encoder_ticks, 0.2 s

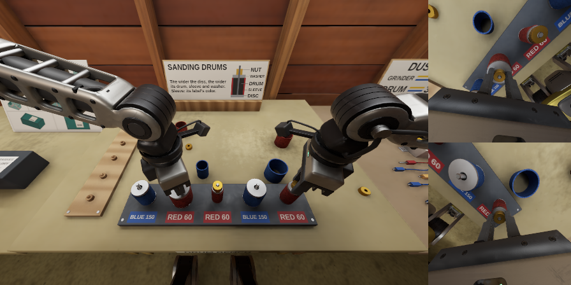R joints 88 64 -87 141 -89 92 -166, 281 -205 937, 0 0 -100, 89 -45 0, 24. L joints 110 33 -108 134 97 -73 34, 282 88 936, 0 -1 -100, -89 -45 0, 24. Torso joints 387. Base. Head 0 47. Camera 120 -1 1260, 68 0 -73, 0 -100 0
3054,2775,1059,3657,1032,3090,162,24,3296,2419,820,3569,3157,1213,2437,24,387,0,0,2048,2048,2583

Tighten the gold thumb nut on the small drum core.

3053,2775,1058,3658,1031,3089,163,22,3290,2420,825,3568,3155,1203,2227,21,388,0,0,2048,2048,2582
